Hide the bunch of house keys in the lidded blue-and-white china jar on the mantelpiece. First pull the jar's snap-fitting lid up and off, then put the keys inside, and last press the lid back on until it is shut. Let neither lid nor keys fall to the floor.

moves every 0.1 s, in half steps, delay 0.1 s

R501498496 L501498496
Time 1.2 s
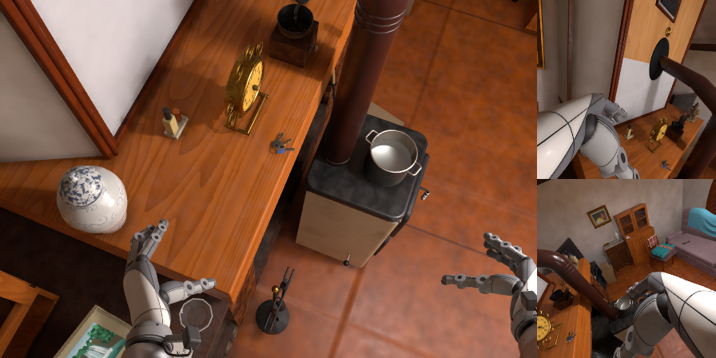C569 R591717297443563553579525556104t509490633i525612635m507613635r489613631e661727213 L470704298547565560570514430104t509510633i525388635m506387635r489387631e421752234

Li499500500m500502500
Li497500500m499521498r499511501
L503498495i494500500m498547484r499545493
R503500495 Li493500500m500557458r500563468
Lm501539455r501551444
Lm502516469r502522451
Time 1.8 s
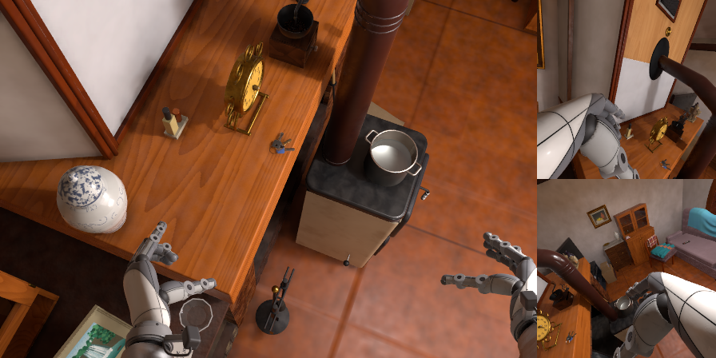C569 R591717297443563553579525556104t509490633i525612635m507613635r489613631e661727213 L470704298547565560570514430077t509510633i518388634m505446605r487446610e421752234

hold
R501498496 Lm500501493r500500492
Lm500500495r500500498
Ri499500500m500498500
Ri497500500m499479498r500489501
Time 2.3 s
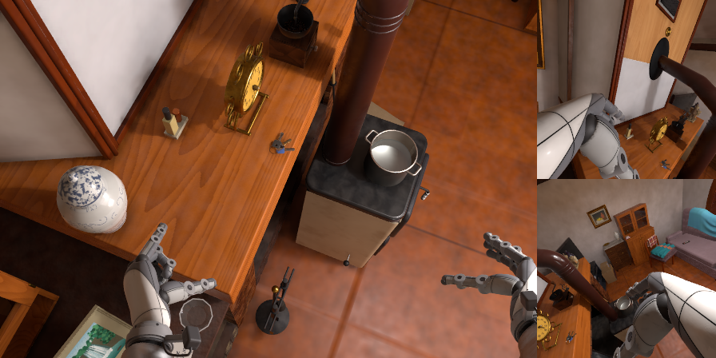C569 R591717297443563553579526556104t509490633i525612635m507613635r489613631e661727213 L470704298547565560570514430073t509510633i517389635m506453581r489457571e421752234

Ri494500500m498453484r499455493
Ri493500499m500443458r499437468
Rm501460455r500449443
Rm502484469r500478451
Rr501496479
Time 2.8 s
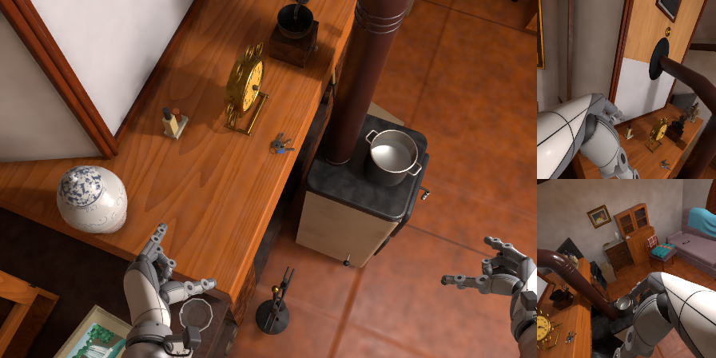C569 R591717297443563553579526556074t509490633i517612634m506547588r488543579e661727213 L470704298547565560570514430073t509510633i517389635m507453580r489457571e421752234

Rm500499493r501500493
Rm500500495
hold
hold
hold
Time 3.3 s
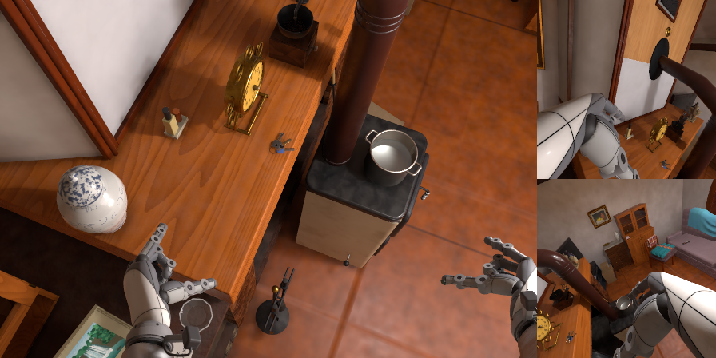C569 R591717297443563553579525556073t509490633i517612634m507547580r489543572e661727213 L470704298547565560570514430073t509510633i517389635m507453580r489457571e421752234

hold
hold
hold
hold
hold
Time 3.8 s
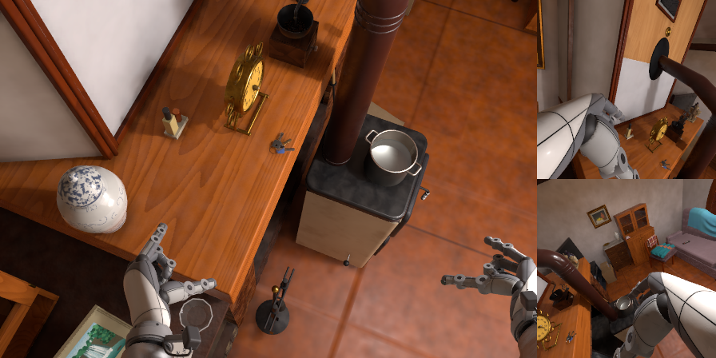C569 R591717297443563553579525556073t509490633i517612634m507547580r489543572e661727213 L470704298547565560570514430073t509510633i517389635m507453580r489457571e421752234

R491514511503494495500t501504501i500496502 L488506504500496500500t501496501i500502501
R477530528508486491500 L472514513501490498500t501493501i499506501
R463546545511478488500 L457522524499486497500t501490500i499509500
R453556555513474485500 L447528532498482496500t502490500i500510500e482526517
R450562560514472483500 L443530534498482496500t501490500i500509500e484526492
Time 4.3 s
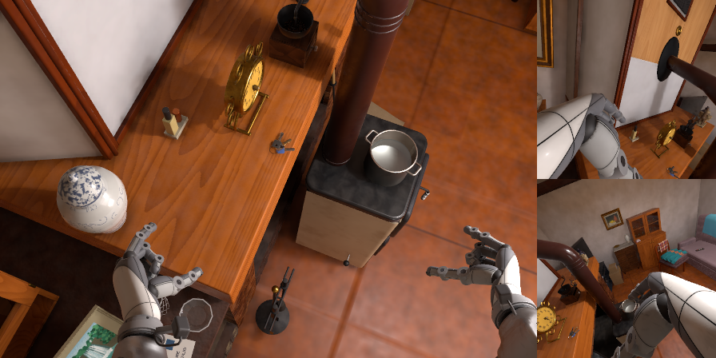C569 R585725305441564549573516566068t509494634i517608635m507547580r489543572e662729218 L463708302543565563575512435059t510501634i516398636m507453580r489457571e419755237

R449562558514472483500 L442530529499480497500t501490500i500509500e486522474
R450562553514470483500 L441528523499480497500t502490500i500510500e486524481
R453560553516470484500 L443528524499480497500t502490500i500510500
R452562557516470484500 L444530530499480497500t502490500i500511500
R452562561516472484500e488532562 L443532534498478499500t501495500i500502500
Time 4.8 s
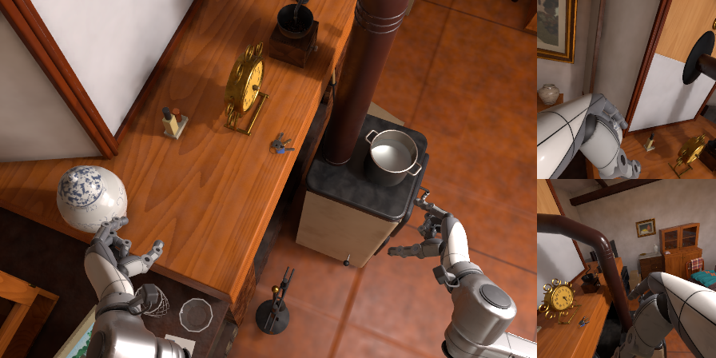C569 R570742321441569542554495584067t509494634i517608636m507547580r489543572e661735233 L446717312534564569586509449035t513485634i516414636m507453580r489457571e414763235

R450564560516472484500 L442532536498478499500t500491499i501510499m500500499r500500499
R449562558516472484500 L441530530499480497500t499503500i500502500m500499500r501500500
R450560556516472484500 L443528527499480497500t500502500i500503500m500499500
R450562556514470483500 L443528527499478497500t500499500m500500501
R452562557514470483500e470544562 L442528529499478497500t501489499i501511498m500500499r499500499e495512504
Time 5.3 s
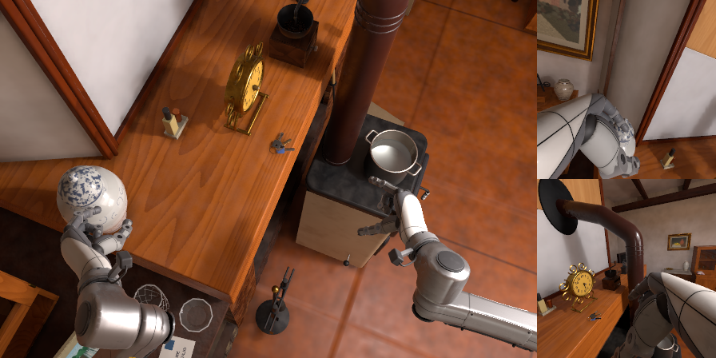C569 R556760338443574535527477594067t509494634i517608636m507547580r489543572e656745250 L429726322523564573594505466029t513482634i517420636m507453580r490457571e412768234

R453562560516472484500e467544560 L443528531499480497500t502474494i503526493m500500496r499500497
R450560560516472484500e463548559 L442530533499480497500t500501500i499498500m500500501r499500500
R448562559516472484500e459548557 L443530531499480497500t498508502m500500502r500500501
R449562558516472484500 L442528529499480497500i498485503m500500502
R452560557517472482500 L445526528499480497500
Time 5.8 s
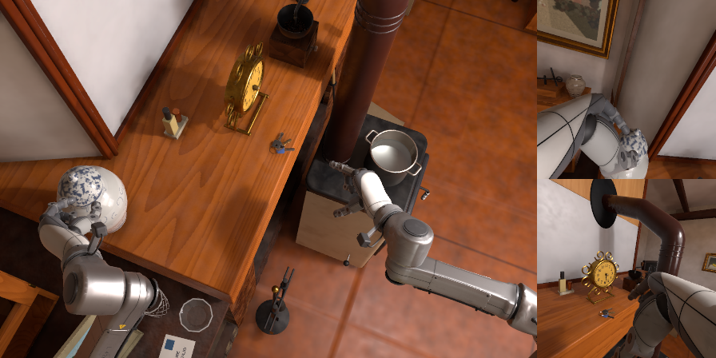C569 R542778355447580529496463593067t509494634i517608636m507547580r489543572e646756266 L413734332512564576598502483021t514475634i516424635m507453580r489457571e411770234

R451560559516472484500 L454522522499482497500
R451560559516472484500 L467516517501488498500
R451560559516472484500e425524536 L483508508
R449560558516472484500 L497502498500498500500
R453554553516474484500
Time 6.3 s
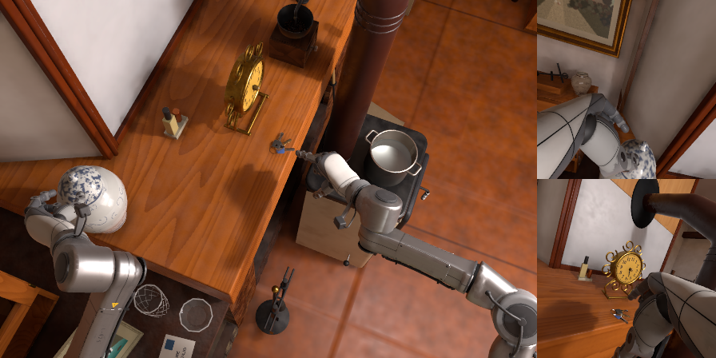C569 R528795372453585526464455582067t509494634i517608636m507547580r489543572e630765277 L403739338505564576600500493024t514477634i516422635m507453580r489457571e411769234

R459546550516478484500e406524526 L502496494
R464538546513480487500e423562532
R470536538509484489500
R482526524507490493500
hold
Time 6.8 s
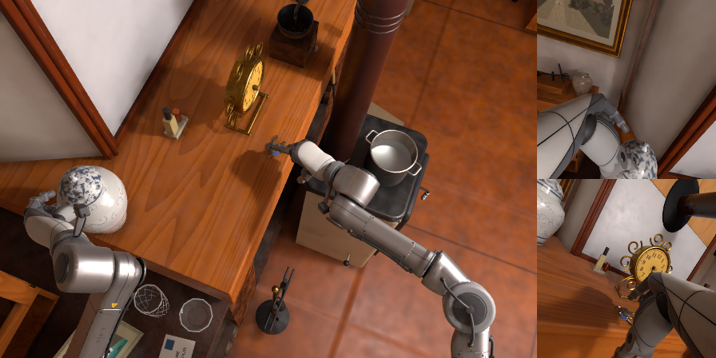C569 R517809385459587526443453567067t509494634i517608636m507547580r489543572e608778285 L403739338505565576600500494024t514477634i516422635m507453580r489457571e411769235

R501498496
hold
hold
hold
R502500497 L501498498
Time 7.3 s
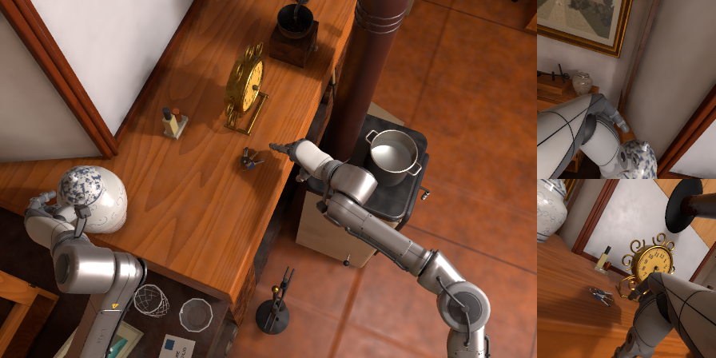C569 R517808385459587527443453567067t509494634i517608636m507547580r489543572e608778285 L403739337505564576600500494024t514477634i516422635m507453580r489457571e411769234

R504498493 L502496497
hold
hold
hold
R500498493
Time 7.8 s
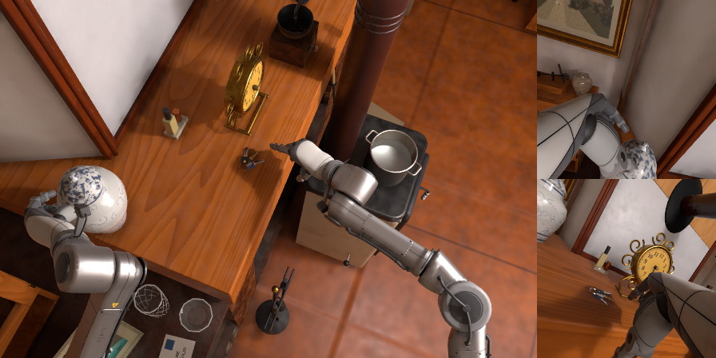C569 R518808385459587527443453567067t509494634i517608636m507547580r489543572e608777285 L403739338505564576600500494024t514477634i516422635m507453580r489457571e411769234

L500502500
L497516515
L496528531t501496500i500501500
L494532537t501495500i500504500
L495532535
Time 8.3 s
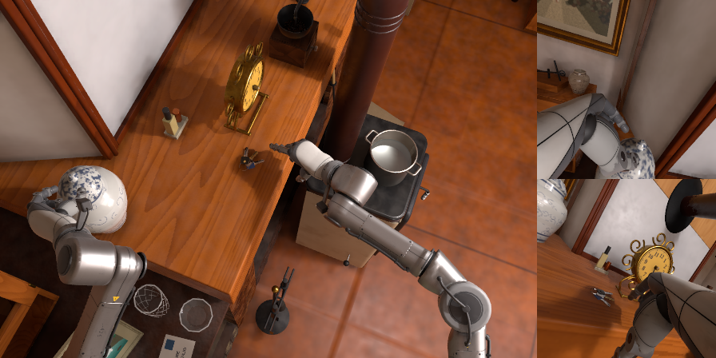C569 R517808384459587527443453567067t509494634i517608636m507547580r489543572e608777285 L402743343505565576600500494022t514475634i516422635m507453580r489457571e411770235

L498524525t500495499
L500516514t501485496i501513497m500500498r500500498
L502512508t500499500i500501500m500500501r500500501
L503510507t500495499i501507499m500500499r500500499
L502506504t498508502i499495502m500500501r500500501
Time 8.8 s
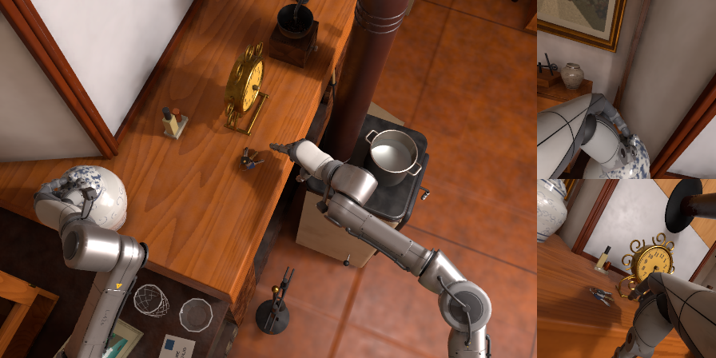C569 R517808384459587527443453567067t509494634i517608636m507547580r489543572e608777285 L401750349505564576600500494009t516467633i517430634m507453580r489457571e411770237

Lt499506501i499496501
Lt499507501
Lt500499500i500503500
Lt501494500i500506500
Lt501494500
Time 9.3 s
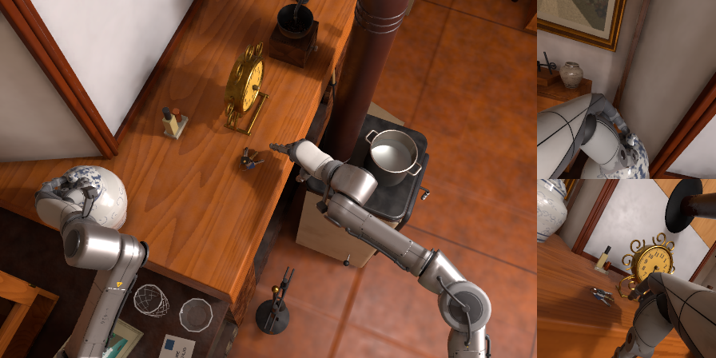C569 R517809385459587526443453567067t509494634i517608636m507547580r489543572e608777285 L401750350505564576600500494015t515472634i516429636m507453580r489457571e411770237

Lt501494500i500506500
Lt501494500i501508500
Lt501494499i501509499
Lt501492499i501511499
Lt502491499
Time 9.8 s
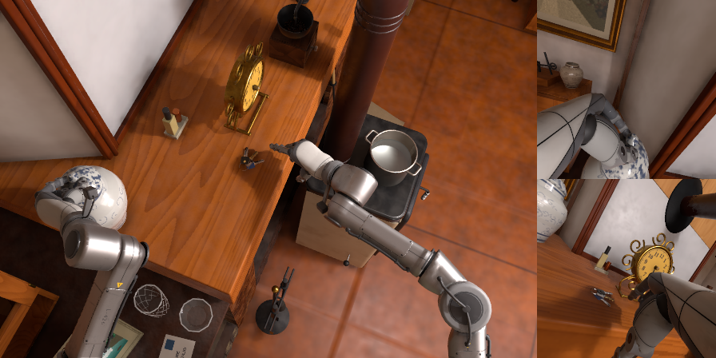C569 R517808384459587527443453567067t509494634i517608636m507547580r489543572e608777285 L402750350505564577600500494010t515469635i517433637m507453580r489457571e411770237

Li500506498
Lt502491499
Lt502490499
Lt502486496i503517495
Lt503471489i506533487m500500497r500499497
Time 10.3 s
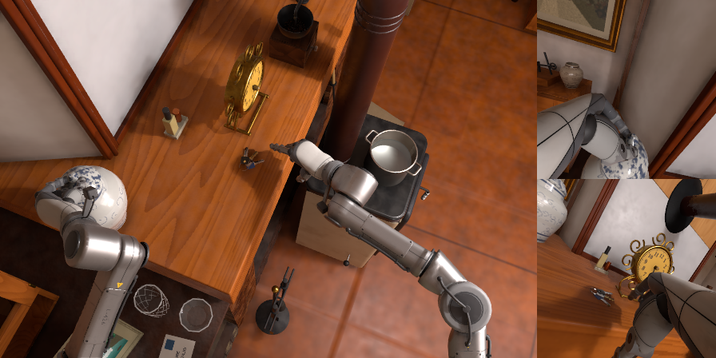C569 R518808384459587527443453567067t509494634i517608636m507547580r489543572e608778285 L402750350505564577600500494007t516466636i516433637m507453580r489457571e411770237

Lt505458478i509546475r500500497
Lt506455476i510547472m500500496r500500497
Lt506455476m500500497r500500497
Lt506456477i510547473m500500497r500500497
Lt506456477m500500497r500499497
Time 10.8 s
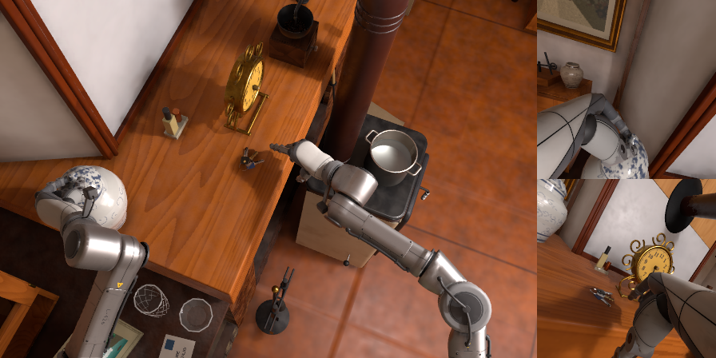C569 R517808384459587527443453567067t509494634i517608636m507547580r489543572e608778285 L402750350505564577600500494004t516464635i517435637m507453575r489456566e411770237

Lt506457477m500500497r500499497
R502498494t500501500i499498500 L501502498500500500500t506457477m500500497r500499497
R506498487505498503500t501504500i500495500 L501494498t506457477m500500497r500499497
R513500480508496506500t501508500i500492500 L501484498t506457477m500500497
R520502470512494508500t502509500i500491500e548490494 L504462498t506457477m500500497r500499498
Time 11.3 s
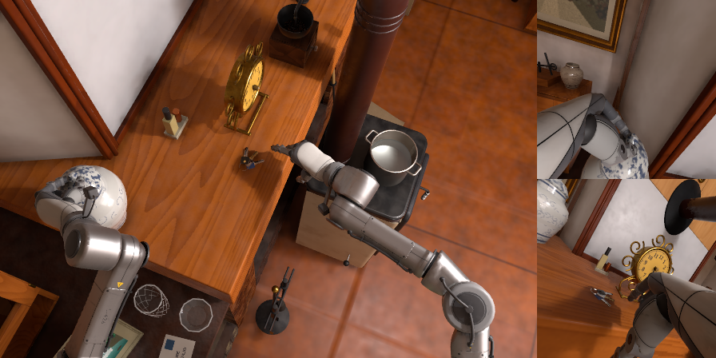C569 R518809383457586529443450565060t510499634i516602636m507547580r489543572e612776284 L401749350505564577600500494004t516463635i516434637m507452570r489454561e411770238

R524502461513494509500t502510500i500490500 L508446498t505458478i510547473m500499498r500499499
R525506452514492512500t502510500i500490500 L533456512t504465484i508541480m500499498r500499499
R523510451514490514500t502510500i500490500 L567480533t503471488i507535484m500499498r500499499
R527508456516490516500t502510500i500490500 L586500548t503467486i507539482e509506583
R527506460517490514500t502509500i500490500 L588512552t504463483i508542478
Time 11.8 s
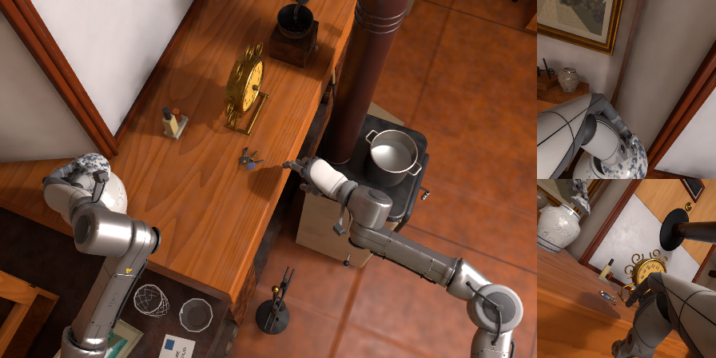C569 R524809374448578536444437554038t512513634i516587636m507547580r489543572e629789285 L411741355505564576600500494005t516464635i517435637m507451567r489453560e412768249

R523506458517490514500t502508500i500489500 L585514550t505458479i509545475m500500501
R523502455517490514500t501508500i500494500 L584514547t506456477i510547472r500500501
R525502456517492514500t501507500i500494499 L561510531t506456477
R526504457517492514500t500504499i501490498m500500499r500500499 L528502509t506456477
R523504462514492512500t500499500i500499500m500501500r501500500 Lt505457477
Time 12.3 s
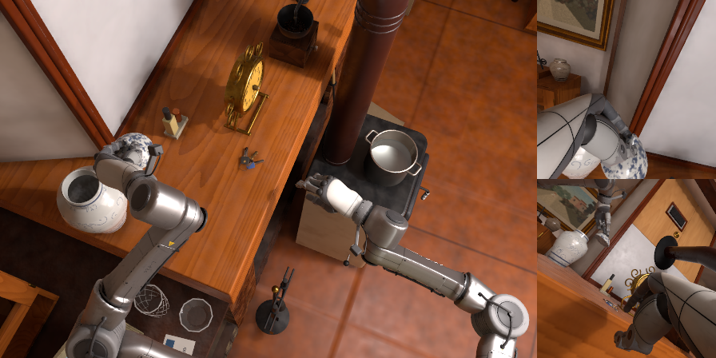C569 R530810364437564543449423539019t514526634i517575635m507547580r489543572e643815282 L430745368504564576600500494005t516464635i517435637m507451568r489453560e416772271

R518502469511494509500t500501500i499501500 Lt505457477
R511500481507496507500t500507499i500495499r500501500 Lt505457477
Rt500499500i499501500 Lt505457478
Rt500499500i500501500 Lt505457478
Rt500499501i500504501 Lt505457478
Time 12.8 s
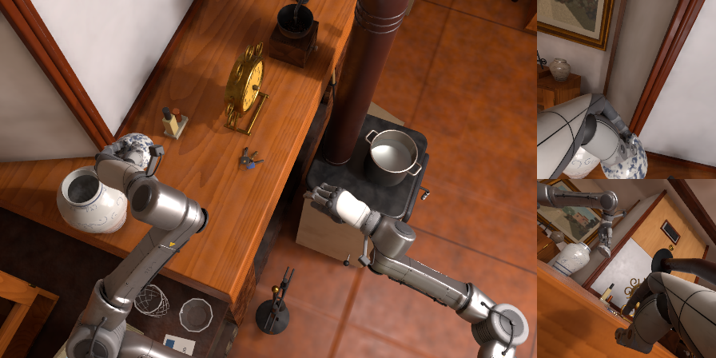C569 R533810359432557545452418532016t515528634i517571635m507548580r489544571e647826278 L430745368505564577600500494004t516463635i517434637m507451568r489453560e416772272

Rm500499500r500499500 Lt505457478
Lt505457478
R502496494i499500500 Lt505457478
R502496494 L503494492t505457478
L503496492t505457478
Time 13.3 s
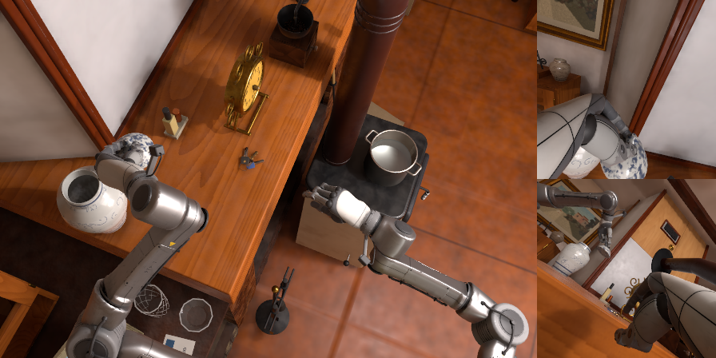C569 R533810359431557545452418532016t515528634i516574635m507547580r489543571e647826278 L430745367505564577600500494004t516463635i517434637m507451568r489453560e416772272

Lt505457478
Lt505457478
L502496494t505457478
Lt505457478
L513524502t505457478
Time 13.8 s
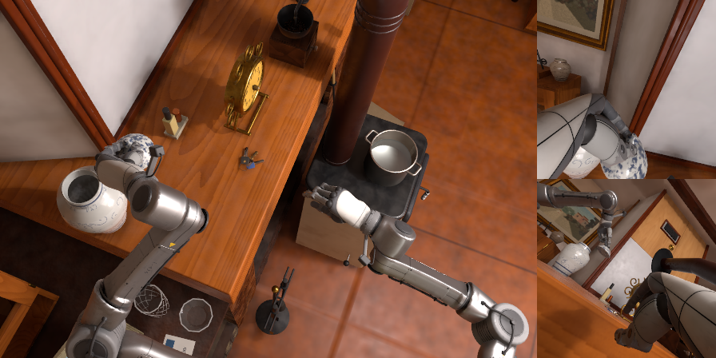C569 R533810359431557545452418532016t515528634i516574635m507547580r489543571e647826278 L430744367505564577600500494004t516463635i517434637m507451568r489453560e416772272

L529560510t505457478
L538582516t505457478
L538586516t505457478
L532590514t504457478
L525592510t504457478
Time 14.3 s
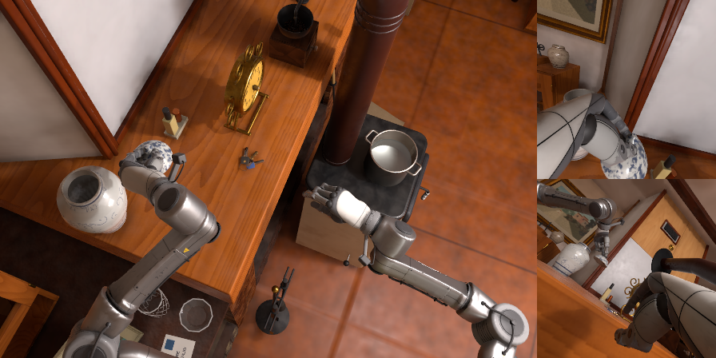C569 R533810359431557545452418532016t515528634i516574635m507547580r489543571e647826278 L438763371504564577600500494004t516463635i517434637m507451568r489453560e415771267

L517594504t504457478
L508592498t504457478
L505592496t504457478
L503586495t504457478
L503572495t504457478
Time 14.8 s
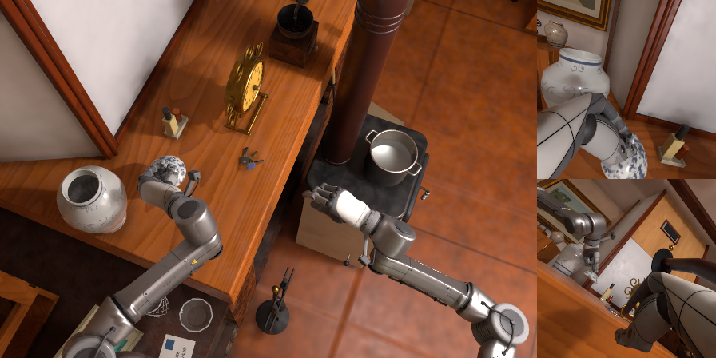C569 R533810359431557545452418532016t515528634i516574635m507547580r489543571e647826278 L441790373504564577600500494004t516463635i517434637m507451568r489453560e414769261

L501554496t504457478
L501536496t504458478
L502522497t503461482i509544476
L502512494t501481494i504522493
Lt500500499i500499500
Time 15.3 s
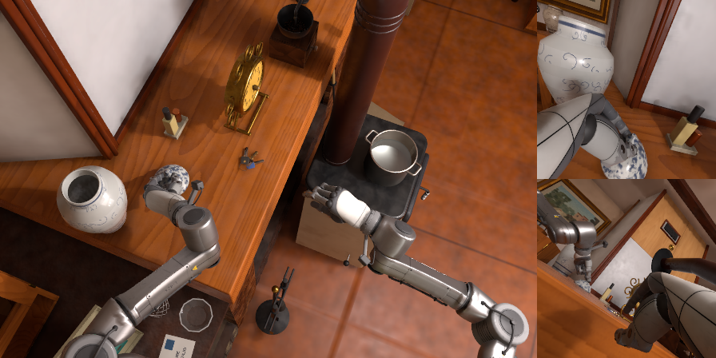C569 R533810359431557545452418532016t515528634i516574635m507547580r489543571e647826278 L441802373505564577600500494005t516464635i517435637m507451568r489453560e414768260

Lt500500499
hold
L501496498t500499500i499500500
Lt500501500i500498499
Lt499504500i499495499m500501502r500501502
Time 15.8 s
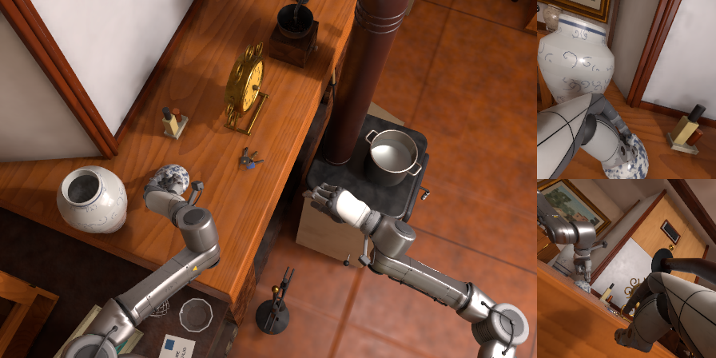C569 R533810359431557545452418532016t515528634i516574635m507547580r489543571e647826278 L441802373505564577600500494009t516466635i516432637m507451568r489453560e414768260

Lt499506499i499493498m500499504r500502505
Lt499507500i500493499m500500505r500501506
Lt499507500i500494500m500503506r500501506
Lt499504500i500497500m499502507r500501505
Lr500502504
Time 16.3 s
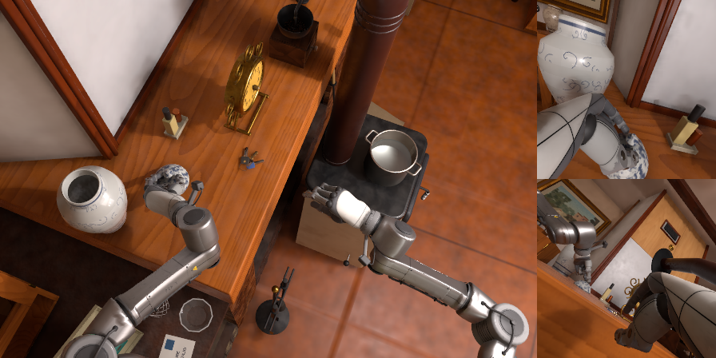C569 R533810359431557545452418532016t515528634i516574635m507547580r489543571e647826278 L441802373505564577600500494021t514475634i516423636m507453575r489455568e414768260

Li500501500
Li500501500m500500502
L502480489m500500502r500500501
L503456481t500499500i500502500e496504495
L523446480t501496500i500506500
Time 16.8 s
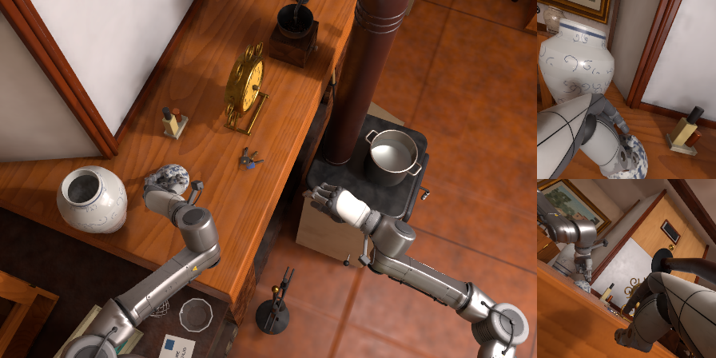C569 R533810359431557545452418532016t515528634i516574635m507547580r489543571e647826278 L441800372505564577600500494022t514476634i516423636m507454579r489457571e414768259

L553448490t501495500i500506500
L575462502497502501500t501495500i500506500
L584478511496506499500t500498500i500502499
L575492514493514500500t500491498i501511497m500500499r500500499
L558500510487524498500t500499500i500501500m500500501r501500500
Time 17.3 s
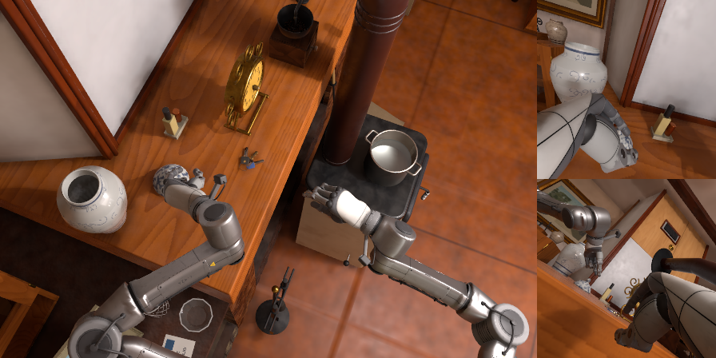C569 R533810359431557545452418532016t515528634i516574635m507547580r489543571e647826278 L458790372508566575600500490012t515470634i517430635m507453580r489457571e416773271

L547506505485530497500t500496499i500503499m500499500
L545508504485530497500t499503501i499495501m500499501
L548510508482532498500t500502501i500497501r499500500
L549512513482532498500
L548514515482530498500
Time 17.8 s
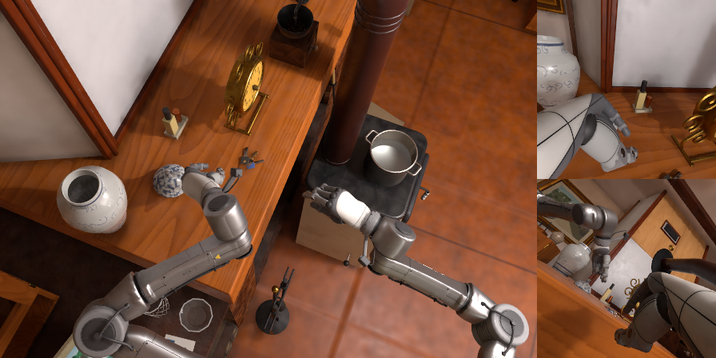C569 R533810359431557545452418532016t515528634i516574635m507547580r489543571e647826278 L471793375527576559593494464011t515468634i517430636m507452580r489457571e417775277

L549514513483530496500i499500500
L548514511483532496500
R500496493 L547512510485530497500
L549512509485530497500
L548512511484530499500
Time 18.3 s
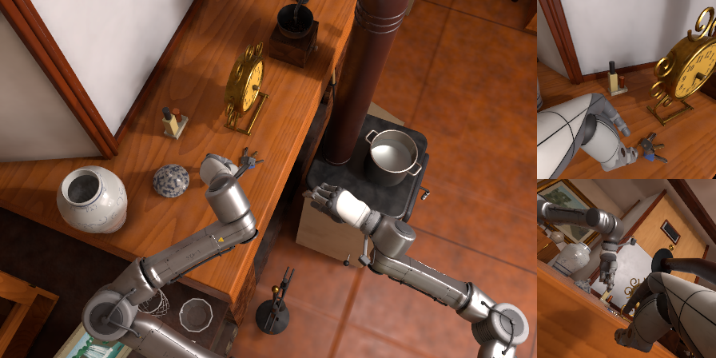C569 R533810359431557545452418532016t515528634i516574635m507547580r489543571e647826278 L486799379544583533578483439012t515469635i516430636m507452580r489457571e421779287

L533508508488522499500
L516502501
L503498495
L500496493501500498500
hold
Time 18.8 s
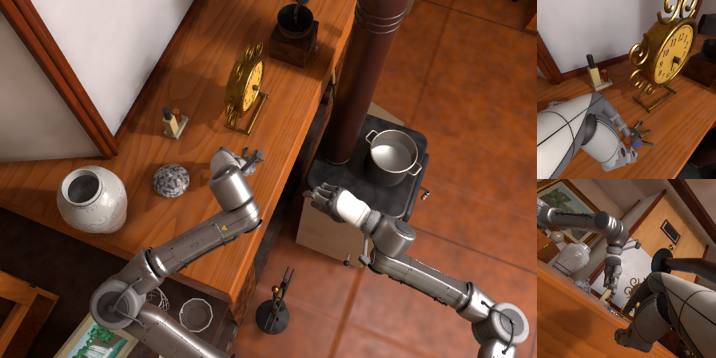C569 R533810359431557545452418532016t515528634i516574635m507547580r489543571e647826278 L491800380547585524571479433012t515469635i516430636m507452580r489457571e423780291

hold
L500516500
L501538503
L500540500
L499526497
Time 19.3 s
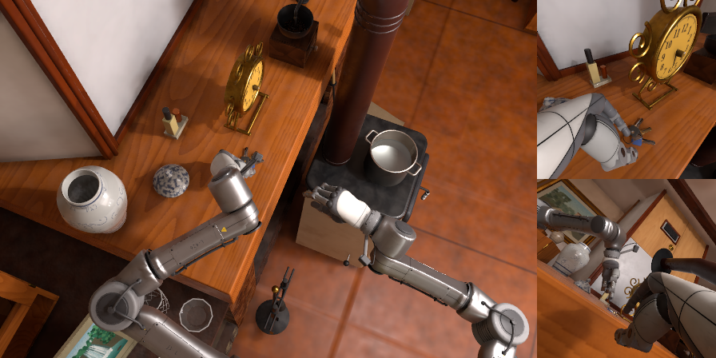C569 R533810359431557545452418532016t515528634i516574635m507547580r489543571e647826278 L491805380548585524571479433012t515469635i516430636m507452580r489457571e422781290

L501516496
L502512494
L508508484
L516502470
L523498462
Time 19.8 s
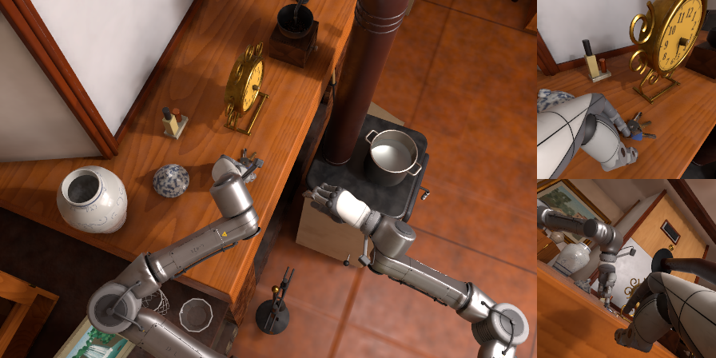C569 R533810359431557545452418532016t515528634i516574635m507547580r489543571e647826278 L492810378548584524571479433011t515469635i516430636m507452580r489457571e421781288

L530498460
L538498461
L548498465
L553498468
L552498470
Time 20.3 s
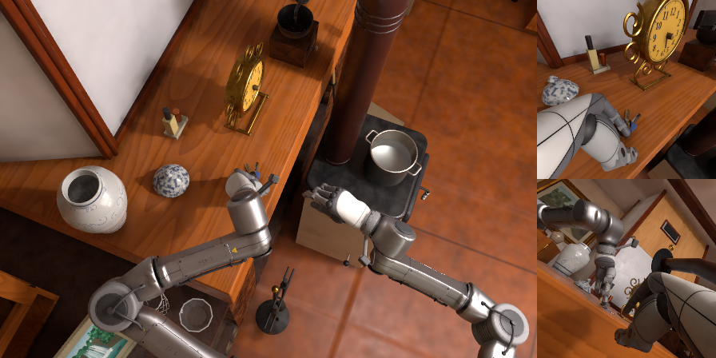C569 R533810359431557545452418532016t515528634i516574635m507547580r489543571e647826278 L503810368547584525571480433011t515469635i516430636m507452580r489457571e423782292

L545498472i500501500e522506532
L534498477e519502525
L520490485
L506478492
L492452494
